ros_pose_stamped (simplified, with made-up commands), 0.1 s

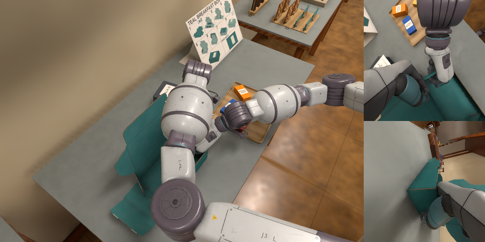R 755 75 29, 67 8 -74, -10 99 1, 3, tips 23 52 150, 29 75 154, 6 76 155. L 774 109 143, 0 71 -70, -20 69 70, 0, tips 22 -47 153, 30 -65 155, 6 -66 155. Base. Camera 375 533 942, 42 -45 -79, -73 -68 1
right_pose: {position: {x: 0.7553, y: 0.0747, z: 0.0288}, orientation: {x: -0.047, y: 0.931, z: 0.024, w: 0.360}}
right_gripper: {position: 0.0035}
right_thumb: {thumb_x: 0.0231, thumb_y: 0.0517, thumb_z: 0.1498}
right_index: {index_x: 0.0291, index_y: 0.0749, index_z: 0.1540}
right_middle: {middle_x: 0.0057, middle_y: 0.0763, middle_z: 0.1550}
left_pose: {position: {x: 0.7741, y: 0.1090, z: 0.1432}, orientation: {x: -0.091, y: 0.918, z: 0.385, w: 0.039}}
left_gripper: {position: 0.0000}
left_thumb: {thumb_x: 0.0217, thumb_y: -0.0465, thumb_z: 0.1534}
left_index: {index_x: 0.0296, index_y: -0.0648, index_z: 0.1548}
left_middle: {middle_x: 0.0058, middle_y: -0.0656, middle_z: 0.1549}
base: {forward: 0.0000, left: 0.0000, turn_left: 0.000}

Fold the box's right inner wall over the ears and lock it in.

right_pose: {position: {x: 0.7552, y: 0.0754, z: 0.0290}, orientation: {x: -0.047, y: 0.932, z: 0.023, w: 0.360}}
right_gripper: {position: 0.0000}
right_thumb: {thumb_x: 0.0230, thumb_y: 0.0725, thumb_z: 0.1401}
right_index: {index_x: 0.0297, index_y: 0.0556, index_z: 0.1464}
right_middle: {middle_x: 0.0063, middle_y: 0.0669, middle_z: 0.1513}
left_pose: {position: {x: 0.7802, y: 0.1081, z: 0.1239}, orientation: {x: -0.091, y: 0.918, z: 0.383, w: 0.042}}
left_thumb: {thumb_x: 0.0217, thumb_y: -0.0500, thumb_z: 0.1534}
left_index: {index_x: 0.0296, index_y: -0.0634, index_z: 0.1541}
left_middle: {middle_x: 0.0058, middle_y: -0.0638, middle_z: 0.1543}
base: {forward: 0.0000, left: -0.0001, turn_left: 0.000}
